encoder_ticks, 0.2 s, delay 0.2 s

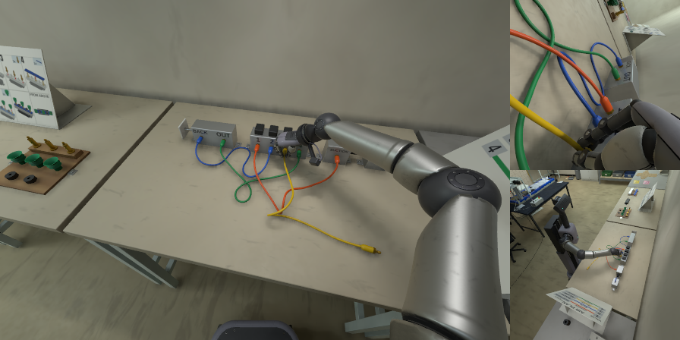R joints 102 38 66 72 -50 -39 -60, 633 -99 896, 27 -2 -96, 31 95 7, 5, tips 14 27 105, 19 41 105, 7 48 106, -8 36 47. Torso joints 714. Base. Head 0 49. Camera 130 -1 1385, 66 0 -75, 0 -100 0
3204,2482,2796,2870,1475,1608,1360,5,14,27,105,19,41,105,7,48,106,-8,36,47,714,0,0,2048,2049,2602

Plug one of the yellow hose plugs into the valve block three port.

3212,2490,2789,2890,1469,1615,1370,0,16,58,91,15,26,98,4,31,97,-8,36,47,714,0,0,2048,2050,2602
